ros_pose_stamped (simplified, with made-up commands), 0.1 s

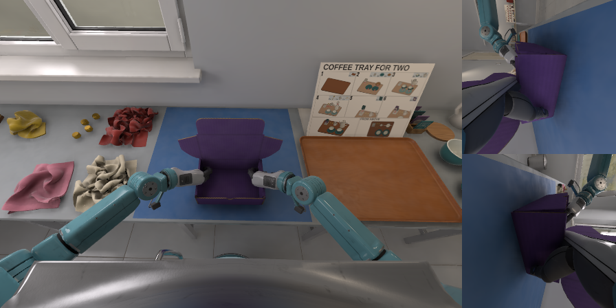R 443 -108 808, 71 -1 -70, 2 100 1, 3, tips 14 38 124, 19 56 125, 3 56 125. L 446 119 814, 70 -7 -71, 5 100 -6, 8, tips 18 -44 125, 21 -67 124, 4 -67 124. Base. Head 0 56. Camera 114 0 1426, 56 0 -83, 0 -100 0
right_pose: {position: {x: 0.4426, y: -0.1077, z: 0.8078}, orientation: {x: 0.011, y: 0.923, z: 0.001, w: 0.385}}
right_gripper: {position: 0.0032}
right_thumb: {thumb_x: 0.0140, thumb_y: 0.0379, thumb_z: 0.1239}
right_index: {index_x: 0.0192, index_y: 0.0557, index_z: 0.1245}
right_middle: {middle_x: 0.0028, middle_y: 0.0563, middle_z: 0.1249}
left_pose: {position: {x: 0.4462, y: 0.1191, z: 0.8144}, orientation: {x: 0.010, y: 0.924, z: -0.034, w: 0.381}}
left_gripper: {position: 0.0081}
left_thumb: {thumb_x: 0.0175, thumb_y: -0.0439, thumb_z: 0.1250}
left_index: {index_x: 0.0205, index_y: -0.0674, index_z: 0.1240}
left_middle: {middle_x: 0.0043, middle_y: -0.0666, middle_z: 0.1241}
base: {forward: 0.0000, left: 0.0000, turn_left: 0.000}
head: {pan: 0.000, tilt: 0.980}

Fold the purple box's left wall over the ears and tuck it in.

right_pose: {position: {x: 0.4436, y: -0.1084, z: 0.8009}, orientation: {x: 0.009, y: 0.921, z: 0.000, w: 0.389}}
right_gripper: {position: 0.0000}
right_thumb: {thumb_x: 0.0189, thumb_y: 0.0699, thumb_z: 0.1079}
right_index: {index_x: 0.0201, index_y: 0.0363, index_z: 0.1157}
right_middle: {middle_x: 0.0043, middle_y: 0.0447, middle_z: 0.1193}
left_pose: {position: {x: 0.4454, y: 0.1156, z: 0.8116}, orientation: {x: 0.020, y: 0.920, z: -0.048, w: 0.388}}
left_gripper: {position: 0.0000}
left_thumb: {thumb_x: 0.0155, thumb_y: -0.0589, thumb_z: 0.1190}
left_index: {index_x: 0.0205, index_y: -0.0692, index_z: 0.1239}
left_middle: {middle_x: 0.0044, middle_y: -0.0676, middle_z: 0.1241}
base: {forward: 0.0000, left: 0.0001, turn_left: 0.000}
